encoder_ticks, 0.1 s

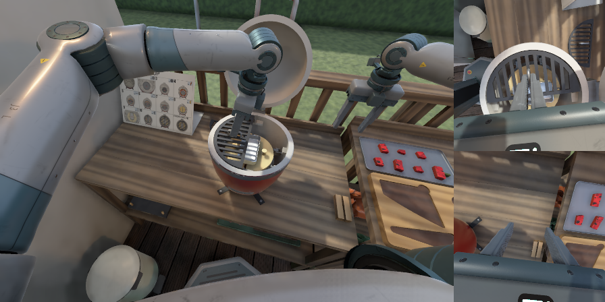R joints 95 76 -96 102 -89 88 51, 526 -530 257, 0 0 -100, -41 -91 0, 73. L joints 97 -3 -93 90 93 -97 159, 534 -108 295, 7 19 -98, 92 -40 -1, 6. Torso joints 725. Base. Head -9 52. Camera 130 -16 723, 60 -10 -79, -16 -99 0
3128,2912,953,3213,1032,3053,2626,73,3148,2014,989,3072,3104,940,3854,6,725,0,0,2048,1941,2639

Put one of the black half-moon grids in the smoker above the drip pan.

3128,2912,953,3213,1032,3052,2626,73,3138,2012,982,3072,3094,947,3855,0,725,0,0,2048,1942,2639
